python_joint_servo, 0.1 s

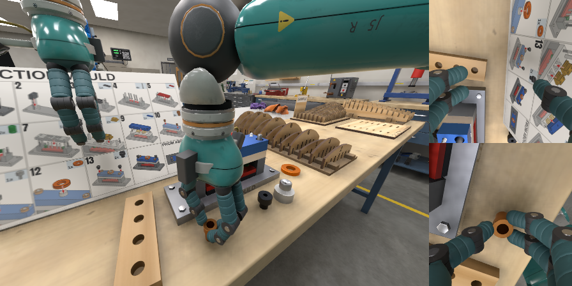R joints 86 26 -77 101 -100 85 31, 361 40 883, 0 1 -100, -48 -88 -1, 12, tips 0 -15 145, 12 14 146, -12 14 147. L joints 96 77 -81 113 -78 84 95, 415 252 1014, 0 1 -100, 78 62 1, 68, tips 0 44 146, 12 -42 146, -12 -42 146. Torso joints 485. Base. Head 7 22. Camera 200 11 1079, 92 11 -37, 12 -99 0
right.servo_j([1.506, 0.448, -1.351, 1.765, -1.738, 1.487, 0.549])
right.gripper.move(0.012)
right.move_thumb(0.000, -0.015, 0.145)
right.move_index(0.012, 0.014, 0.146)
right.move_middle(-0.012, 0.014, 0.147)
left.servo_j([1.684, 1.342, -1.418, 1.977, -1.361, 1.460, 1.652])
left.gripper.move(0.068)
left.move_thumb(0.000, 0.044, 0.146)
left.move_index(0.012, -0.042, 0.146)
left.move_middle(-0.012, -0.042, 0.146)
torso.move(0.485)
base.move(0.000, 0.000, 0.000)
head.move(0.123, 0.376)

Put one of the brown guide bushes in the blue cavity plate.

right.servo_j([1.507, 0.448, -1.350, 1.766, -1.736, 1.488, 0.549])
right.gripper.move(0.000)
right.move_thumb(0.000, -0.004, 0.141)
right.move_index(0.012, 0.006, 0.143)
right.move_middle(-0.012, 0.007, 0.144)
left.gripper.move(0.069)
left.move_index(0.012, -0.043, 0.146)
head.move(0.121, 0.376)
